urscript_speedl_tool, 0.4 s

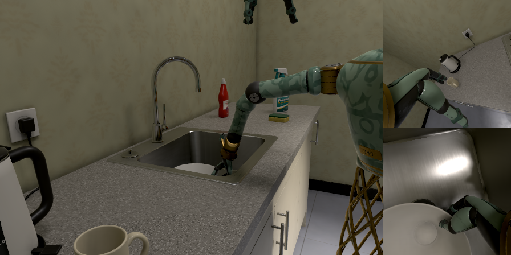R 67 486 1078, -80 59 4, 60 80 3, 0, tips 13 34 104, 18 45 105, 3 45 105. L 156 -61 599, 0 100 0, 96 0 29, 81, tips 13 10 103, 18 -89 104, 3 -89 105. Camera 537, -1 24 97, 100 3 0

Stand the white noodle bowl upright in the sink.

speedl(in_tool([-0.002, -0.001, -0.005, 0.00, 0.00, 0.00]), a=5) # right
rq_move(255) # right
set_thumb([-0.015, -0.083, 0.048]) # right
set_index([0.003, 0.057, 0.031]) # right
set_middle([-0.003, 0.041, 0.023]) # right
speedl(in_tool([0.000, 0.000, 0.000, 0.00, 0.00, 0.00]), a=5) # left
rq_move(0) # left
set_thumb([0.000, 0.000, 0.000]) # left
set_index([0.000, 0.000, 0.000]) # left
set_middle([0.000, 0.000, 0.000]) # left
